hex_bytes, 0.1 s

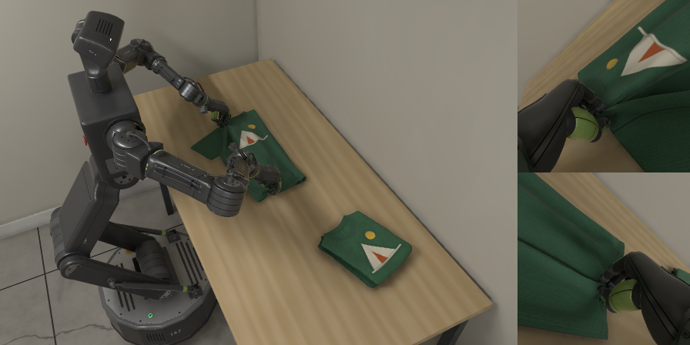R -7 1244 1162, 0 100 1, 91 -1 42, 0, tips 17 50 120, 21 61 126, 3 53 123, -12 52 122, -28 55 109. L -196 1246 1527, 2 100 -1, -91 1 -41, 0, tips 15 -45 121, 17 -60 125, 3 -58 124, -12 -55 122, -28 -57 110. Base. Camera 1261, -2 71 71, 100 3 0

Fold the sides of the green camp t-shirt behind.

800800800800800800FFF8088117F78008008008027F47FC800800800800800800800800800800800800FFF800800800800800800800800800800800800800800800800800800
